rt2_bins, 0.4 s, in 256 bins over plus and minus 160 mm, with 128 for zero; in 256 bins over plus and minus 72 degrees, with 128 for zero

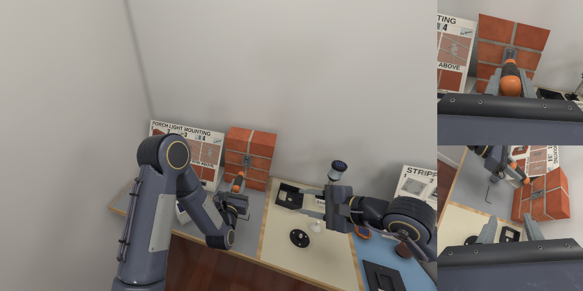R 468 -99 285, 42 70 -58, 68 19 71, 48. L 549 120 201, 100 0 0, 0 -99 11, 29. Base. Camera 54 28 748, 76 27 -59, 33 -94 0

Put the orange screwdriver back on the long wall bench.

0 127 194 121 128 128 130 145 107 128 128 115 129 124 255 128 128 128
